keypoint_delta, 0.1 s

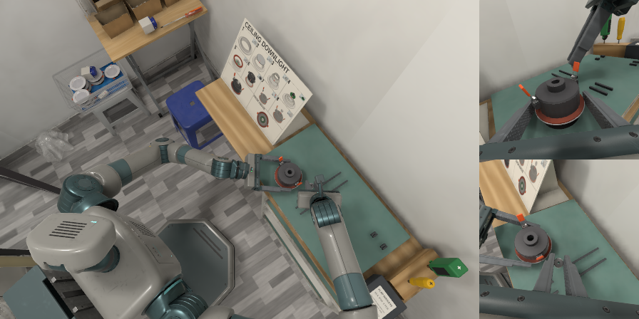R 197 1026 262, 3 84 55, 100 0 -6, 20. L 119 1087 315, 95 32 -3, -3 0 -100, 104. Base. Camera 1141, -6 94 33, 100 6 0

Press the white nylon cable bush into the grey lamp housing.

R486440513516500496477500499 L500500500500499504500500495 B500500500
